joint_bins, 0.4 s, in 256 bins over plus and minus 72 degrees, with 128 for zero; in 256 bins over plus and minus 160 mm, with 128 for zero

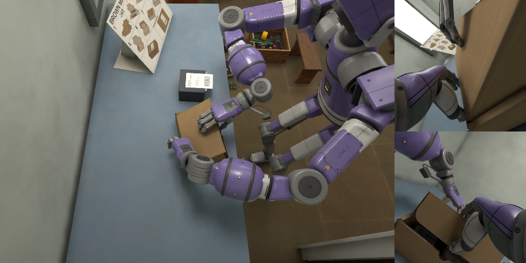R joints 102 18 -99 119 9 -90 96, 496 71 121, 42 8 -91, 89 16 42, 63, tips 15 7 124, 21 86 125, 4 85 125, -13 85 122. L joints 92 37 -71 67 108 -53 -76, 626 125 58, 27 -11 -96, -8 99 -14, 60, tips 15 -9 124, 21 -84 126, 4 -84 125, -12 -85 122. Torso joints 425. Base. Camera 660 484 948, -12 -44 -89, -98 19 4

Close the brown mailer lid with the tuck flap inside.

129 127 138 122 161 130 118 154 128 129 128 128 128 128 128 128 128 128 128 128 128 128 128 128 128 128 128 159 128 128 128 128 128 128 128 128 128 128 128 128 128 128 128 128
